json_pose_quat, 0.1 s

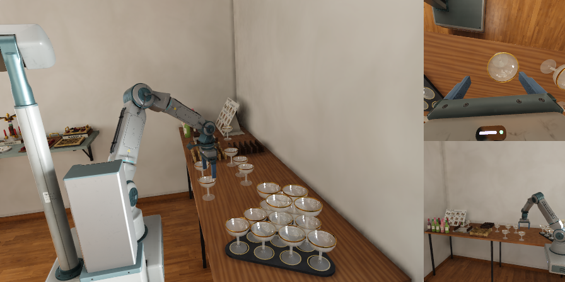R 387 -377 159, 0 0 -100, 98 21 0, 110. Base. Camera -855 -195 729, 94 -15 -31, -18 -98 -6
{"arm": {"position": [0.387, -0.377, 0.159], "rotation": [0.000, -0.628, -0.778, -0.003], "gripper": 0.110}, "base": [0.000, 0.000, 0.000]}

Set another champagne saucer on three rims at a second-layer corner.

{"arm": {"position": [0.405, -0.368, 0.141], "rotation": [0.000, -0.611, -0.792, -0.003]}}
